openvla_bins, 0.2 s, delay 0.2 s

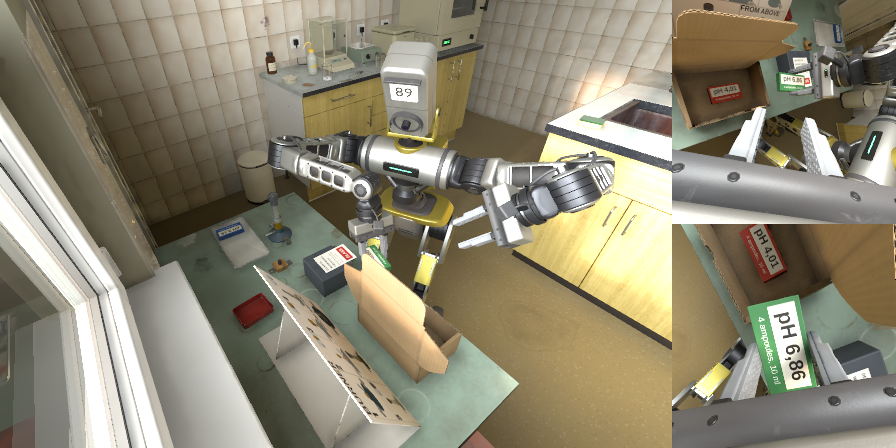R 106 91 940, 14 90 42, -92 28 -28, 49. L 263 18 705, -59 35 73, -11 -93 36, 40. Base. Camera 831, -4 -78 -63

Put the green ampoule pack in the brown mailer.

145 158 108 128 117 119 107 128 128 128 128 128 128 93 128 128 128
